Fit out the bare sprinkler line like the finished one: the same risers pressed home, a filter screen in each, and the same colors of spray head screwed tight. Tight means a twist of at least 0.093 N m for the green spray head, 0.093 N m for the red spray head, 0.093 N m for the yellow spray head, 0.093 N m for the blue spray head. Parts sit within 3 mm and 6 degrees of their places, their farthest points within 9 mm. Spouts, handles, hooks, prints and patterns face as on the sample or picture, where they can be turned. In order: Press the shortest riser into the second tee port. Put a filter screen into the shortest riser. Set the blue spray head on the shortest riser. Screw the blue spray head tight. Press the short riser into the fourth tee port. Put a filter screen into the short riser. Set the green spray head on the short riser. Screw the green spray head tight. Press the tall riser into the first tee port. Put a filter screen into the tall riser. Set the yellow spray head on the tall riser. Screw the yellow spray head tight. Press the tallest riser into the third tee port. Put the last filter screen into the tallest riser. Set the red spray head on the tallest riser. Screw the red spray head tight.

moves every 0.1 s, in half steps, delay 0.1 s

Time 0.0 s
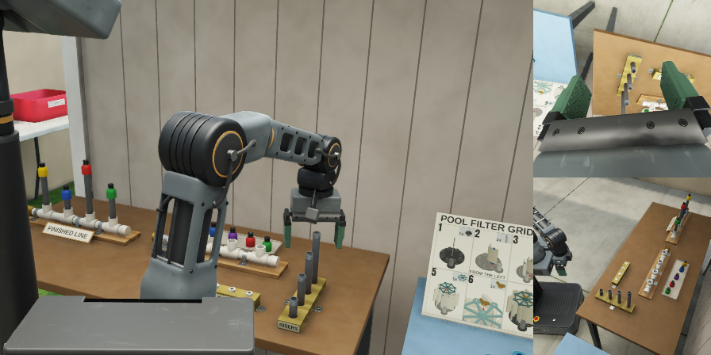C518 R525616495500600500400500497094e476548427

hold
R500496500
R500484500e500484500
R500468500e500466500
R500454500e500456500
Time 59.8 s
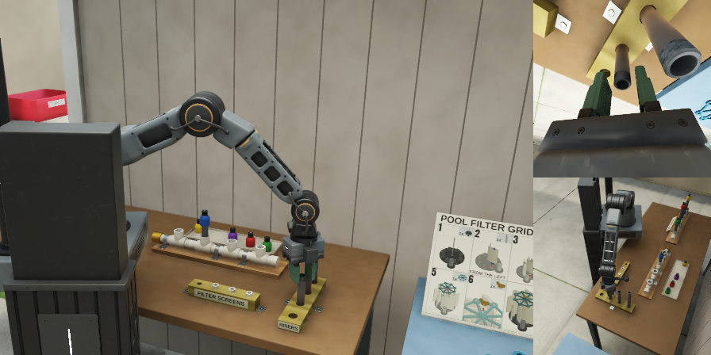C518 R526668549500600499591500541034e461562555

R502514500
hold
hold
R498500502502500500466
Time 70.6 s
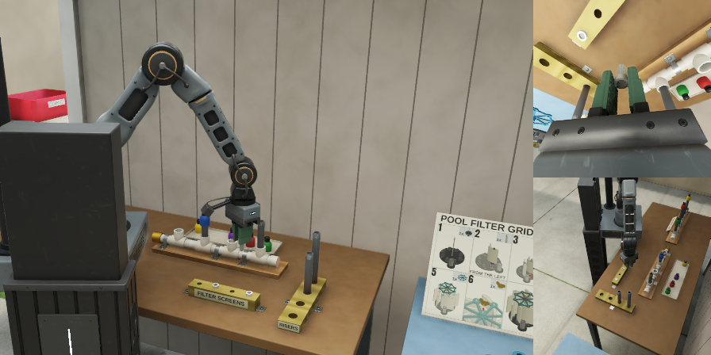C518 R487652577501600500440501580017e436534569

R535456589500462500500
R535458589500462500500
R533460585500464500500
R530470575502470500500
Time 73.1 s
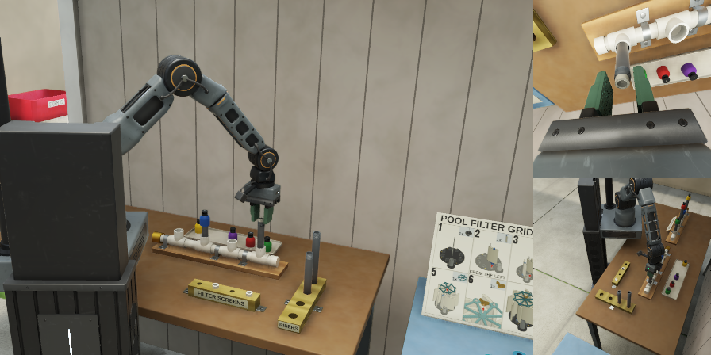C518 R499651609500600500409500542030e442543584

R505492531500466500500
R507512537500464500500
R507520537500464500500
R505524533500464500500
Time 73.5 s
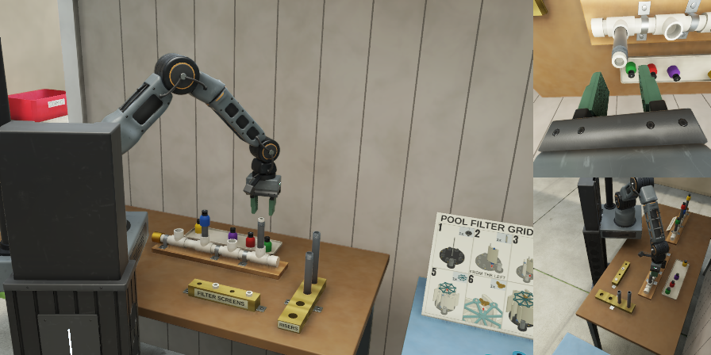C518 R500648615500600500402500520046e442543586

R505524533500464500500
R505524535500464500500
R507524535500462500500
R507526535500462500500
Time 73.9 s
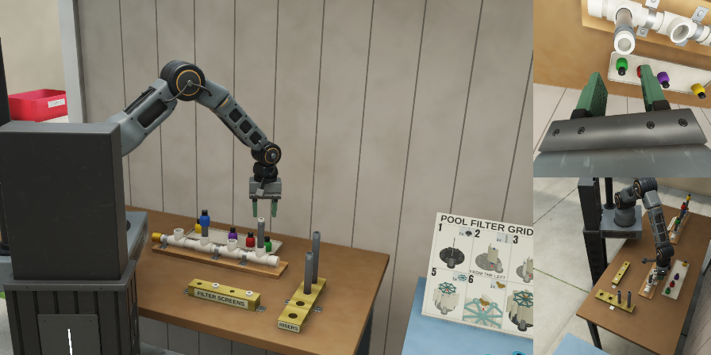C518 R501653622500600500400500493046e445548590

R505526533500464500500
R505524533500464500500
R505524535500462500500
R505526533500462500500
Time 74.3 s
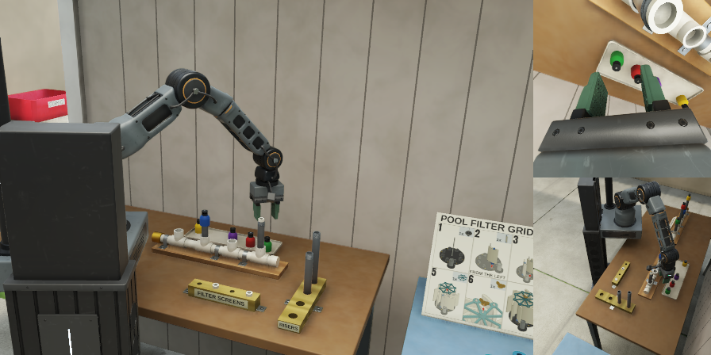C518 R502658629500600500406500467046e447554595

R505528531502464500500
R506530529502466500500
R504536524500468498500
R502544520500480498500
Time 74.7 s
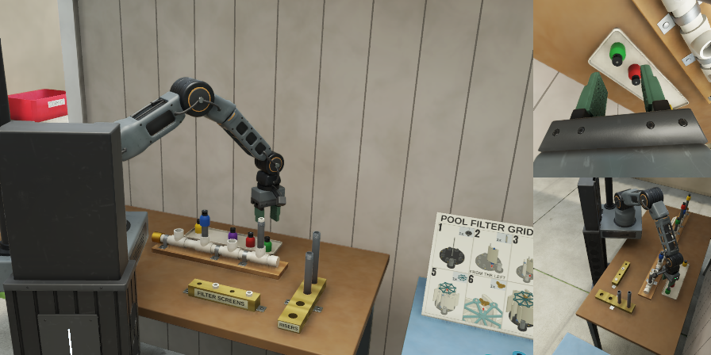C518 R504664636499600500418499443046e449560599

R503550516
R503544508
R500532504500500500500
R500516500
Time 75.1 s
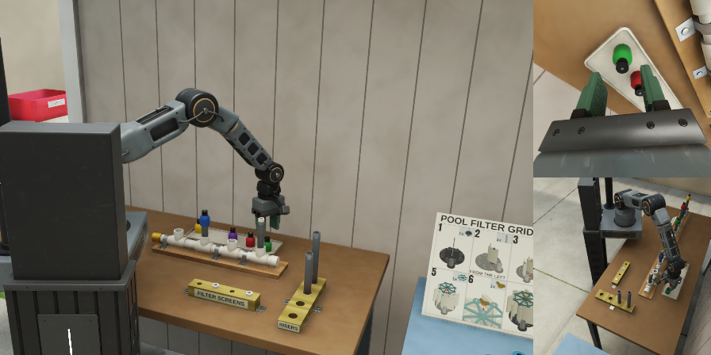C518 R504674639500600500424500436046e452568602

hold
hold
hold
R500516500
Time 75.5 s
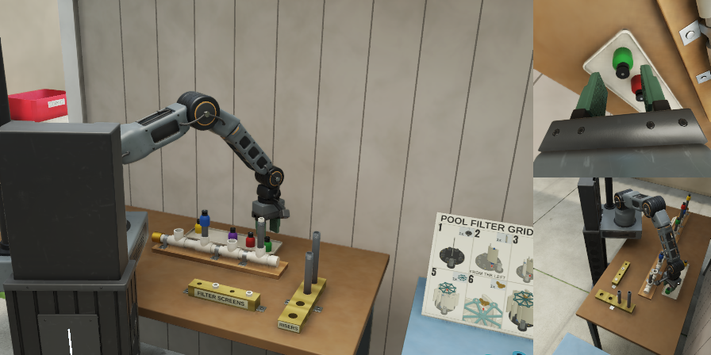C518 R504676639500600500424500435046e452570603

R498536500
R498548500
R500548500
R498542500
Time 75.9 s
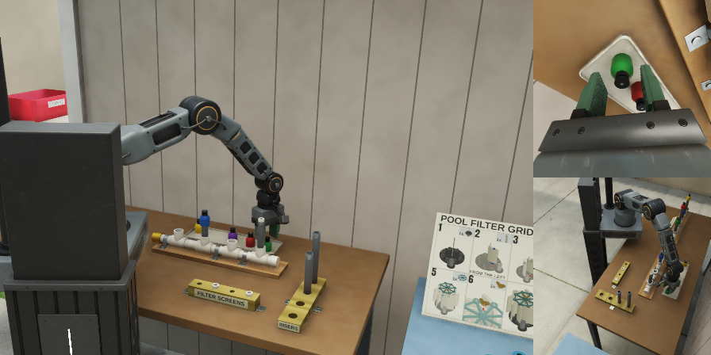C518 R504682639500600500424500435046e453574604

R500532500
R500516500
R500506500
hold
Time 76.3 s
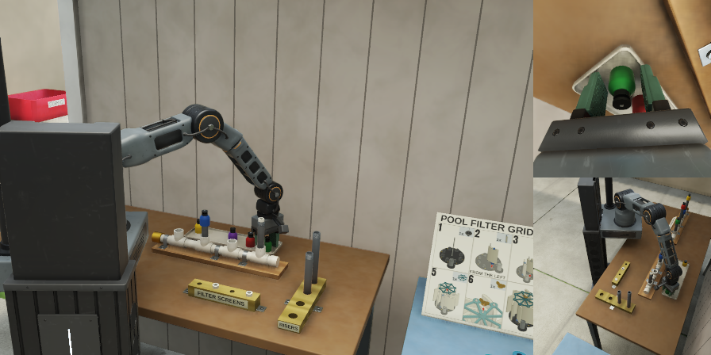C518 R504689639500600500424500435046e455579605

R500500500500500500481
hold
hold
hold
hold
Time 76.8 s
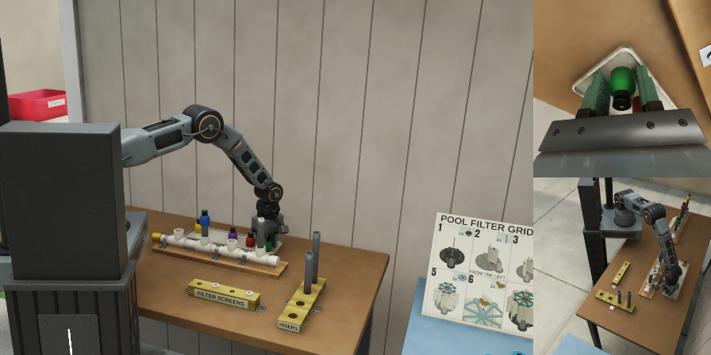C518 R504689639500600500424500435033e455579605

hold
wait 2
R500472500
R500444500
R500422498
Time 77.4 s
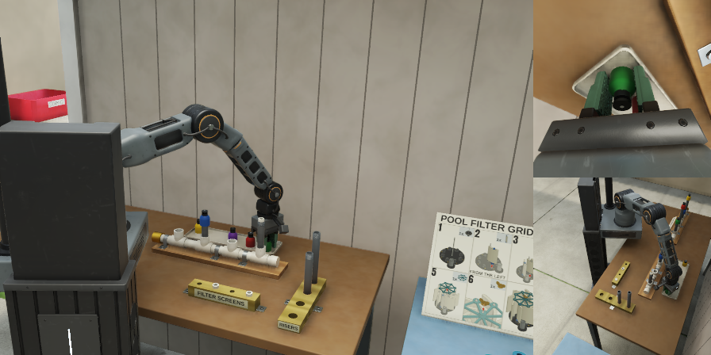C518 R504688639500600500424500435031e454578604

R498420496500498500500
R497426490500490500500
R497440484500480502500
R496450478500470502500
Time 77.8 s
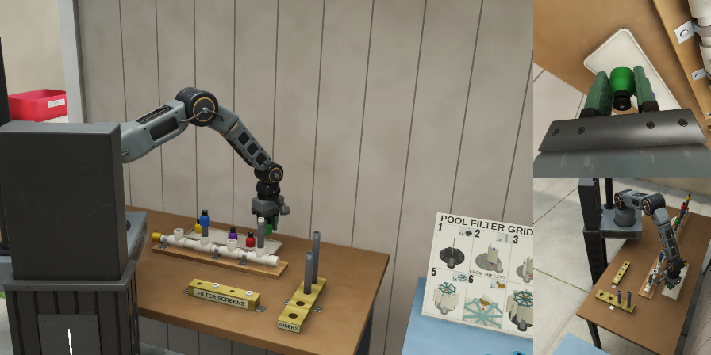C518 R504671638500600500425501433031e451565602

R496454476498464500500
R496454474498462500500
R494456471500462500500
R494458471500462500500
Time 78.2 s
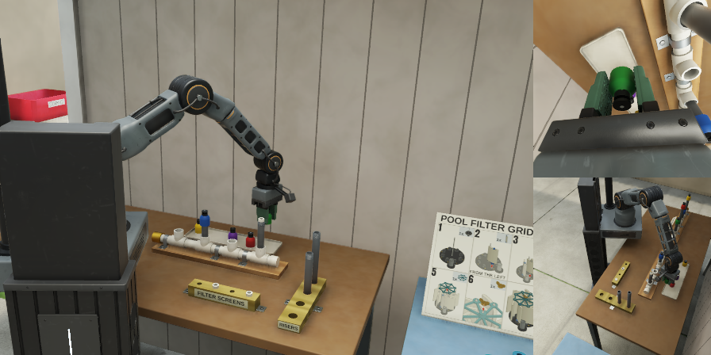C518 R503661633500600500444500417031e448557597

R494456471500462500500
R495458467500462500500
R495460465500462500500
R495464463498462500500
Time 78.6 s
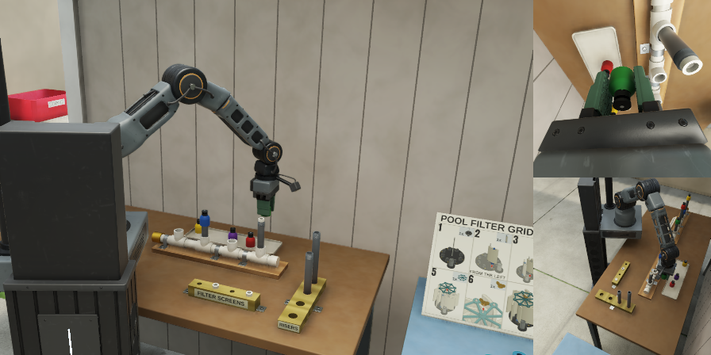C518 R502652626500600500469500405031e444549592

R493466461498462500500
R494470457500460500500
R494474455500462500500
R492482453500464500500
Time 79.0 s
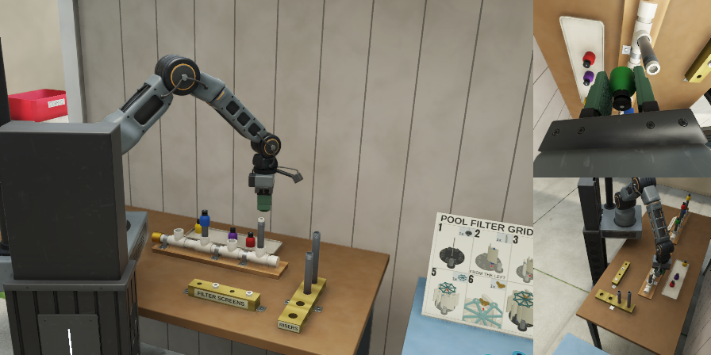C518 R501645618500600500497500400031e441543587

R492490455498466502500
R495506469498478502500
R497518486500492500500
R498516496
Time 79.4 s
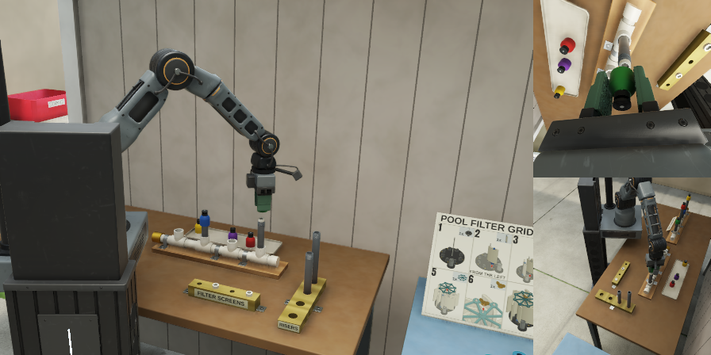C518 R499643610500600500520500402031e439540583

R500506500
hold
hold
R500512500
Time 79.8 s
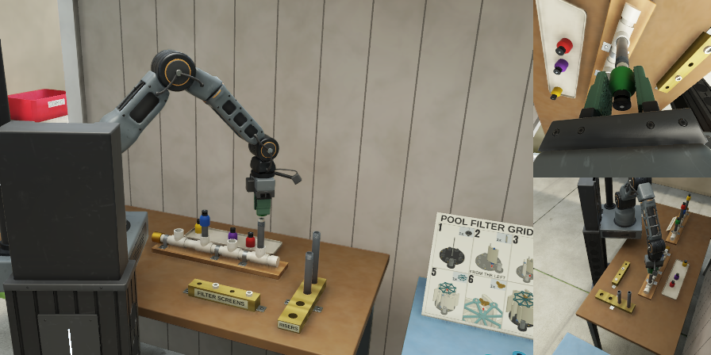C518 R499645609500600500520500402031e440540583

R500526500
R500532500
R500526500
R500520500
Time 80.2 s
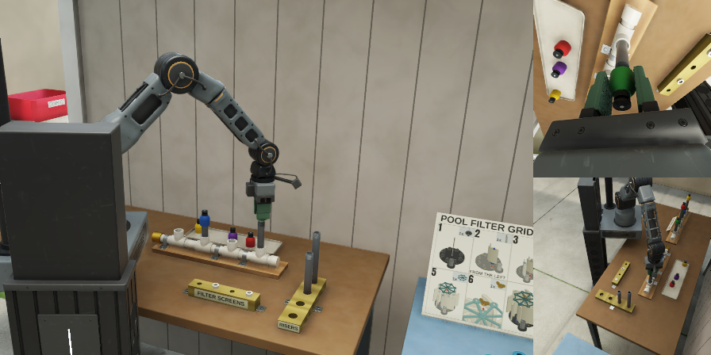C518 R499649609500600500520500402031e442542583

R500516500
R500510500
hold
hold
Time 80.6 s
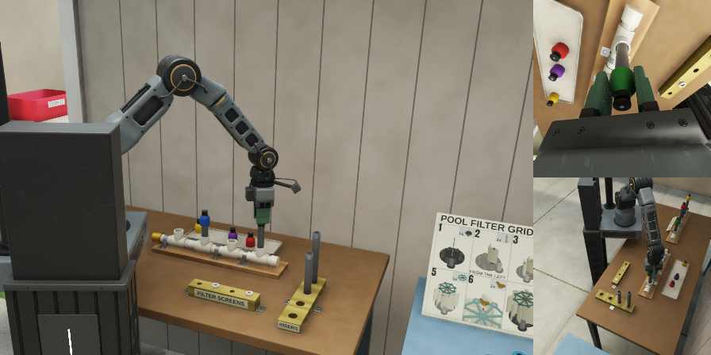C518 R499652609500600500520500402031e443543584

R500506500500546500500
R500506500500594500500
R500506500500614500500
R500506500500616500500
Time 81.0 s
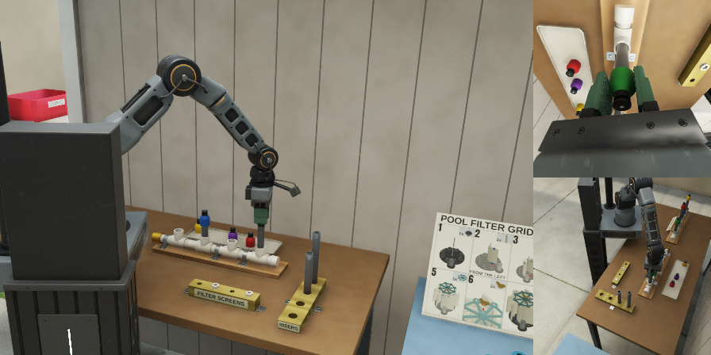C518 R499652609500600500478500402031e443543584

R502506500502616500500
R502506500502616500500
R502506502502616500500
R502504502500618500500
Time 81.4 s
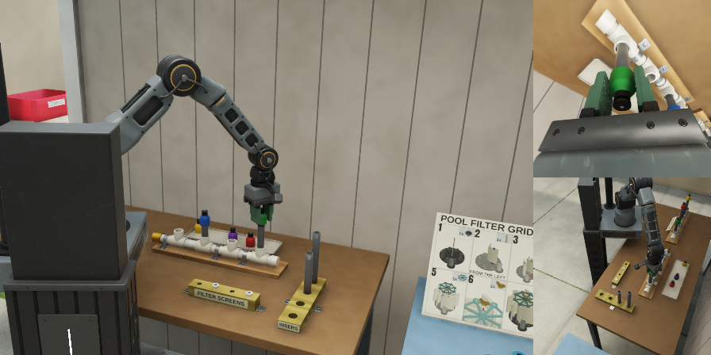C518 R499652609500600500413500450031e443543584

R502504502500618500500
R502504500502616500500
R502504500502616500500
R502504502500616500500
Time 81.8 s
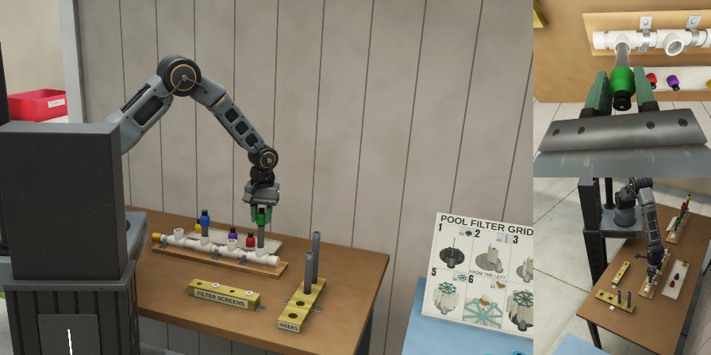C518 R499652609500600500405500531031e443543584

R502504502500616500500
R502504500502618500500
R502504500502618500500
R502504500500616500500
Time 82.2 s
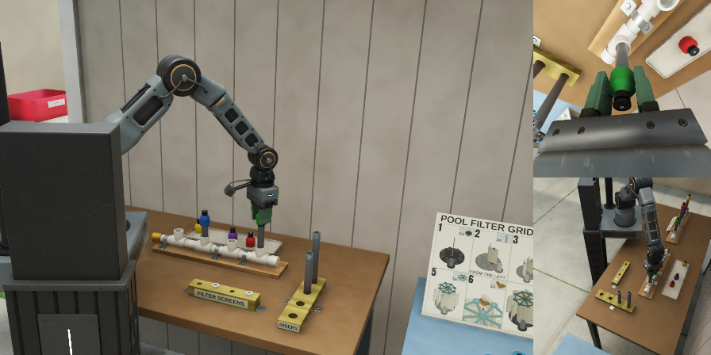C518 R499652609500600500460500591031e443543584

R502502500500616500500
R502502500502616500500
R502502500502616500500
R502502500500618500500
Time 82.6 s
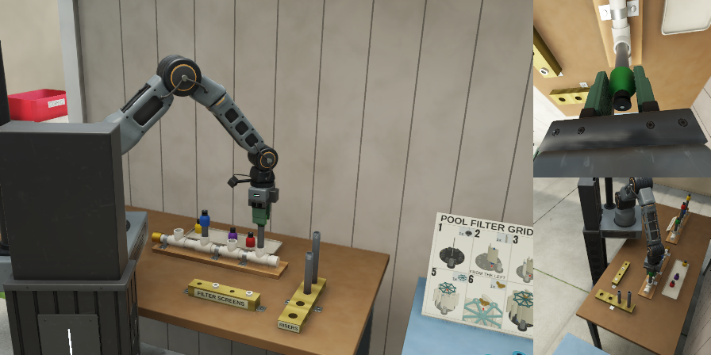C518 R499652609500600500540500592031e443543584

R502502500500618498500
R502502500500616498500
R502502500502616500500
R502502500502616500500
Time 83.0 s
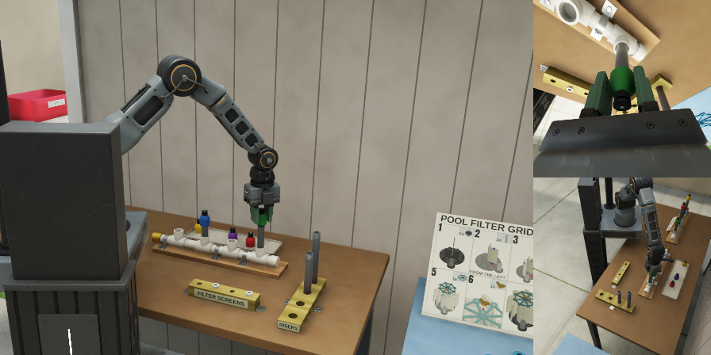C518 R499652609500600499595500531031e443544584

R502502500500616498500
R502500500500616498500
R502500500500616500500
R502500500500608500510
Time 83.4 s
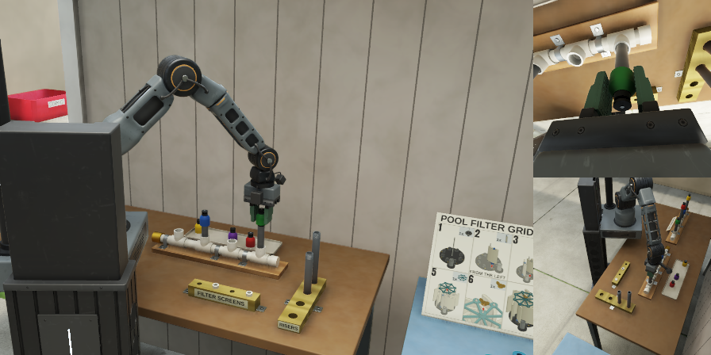C518 R499653609500600500587500450031e443544584

R502500500500570498507
hold
hold
hold
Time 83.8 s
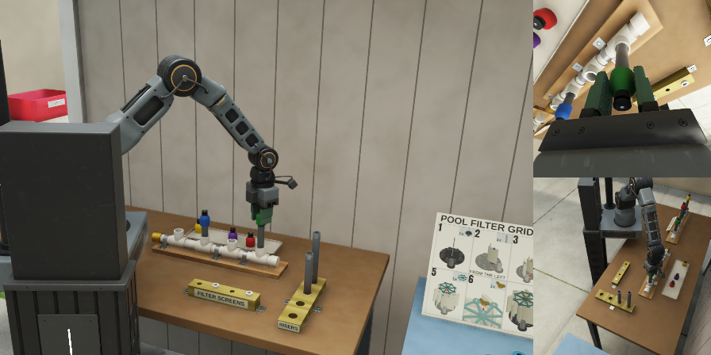C518 R499653609500600500559500420034e443544584

hold
hold
hold
R500500500500454500500
R500500500500408500500
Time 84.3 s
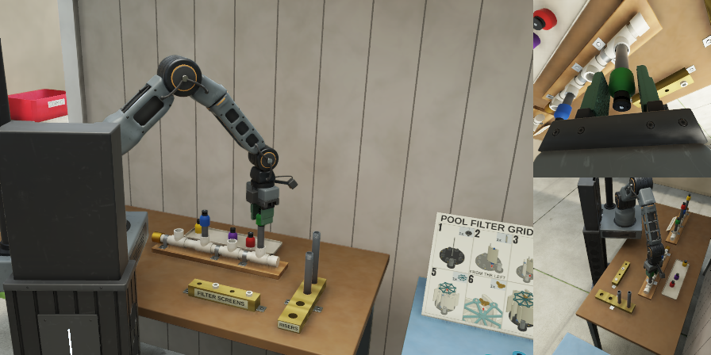C518 R499653609500600500562500422038e443544584

R500500500500386500500
R500500500500384500500
R498500500498384500500
R500500500498386500500
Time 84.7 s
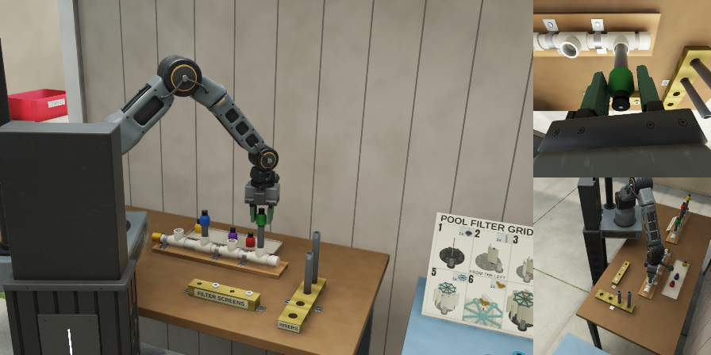C518 R499653609500600500600500491038e443544584

R500500500500386500500
R500500500500384500500
R500500500500384500500
R500500500500384500500
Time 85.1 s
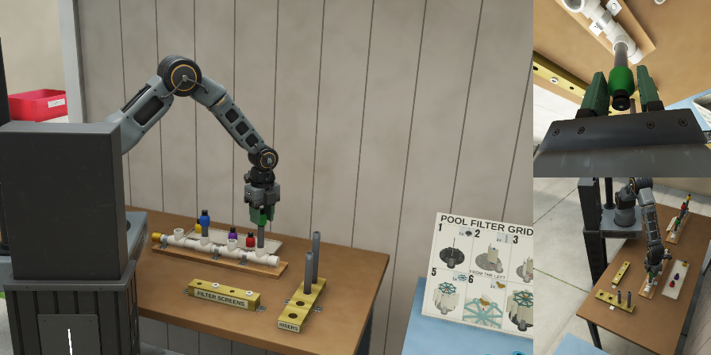C518 R499653609500600500573500568038e443544584

R500500500500384500500
R500500500498384500500
R500500500498386500500
R500500500500386500500
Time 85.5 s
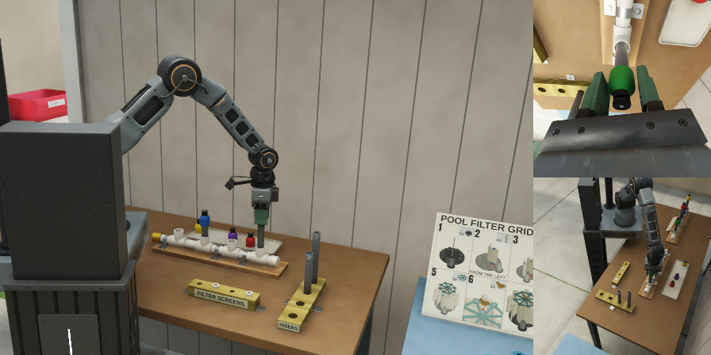C518 R499653609500600500499500600038e443544584

R500500500500384500500
R500500500500384500500
R500500500500384500500
R500500500500384500500
